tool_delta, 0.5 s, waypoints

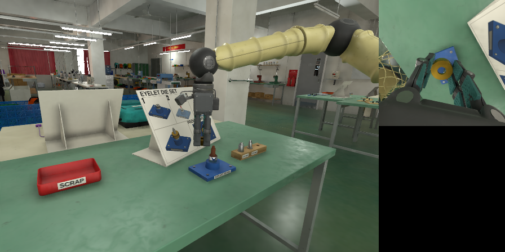R 45 202 620, 1 100 0, 2 0 100, 40. Base. Camera 334, 1 26 97, 100 -3 0

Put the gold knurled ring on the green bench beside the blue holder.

R556456556500500501488 B500500500
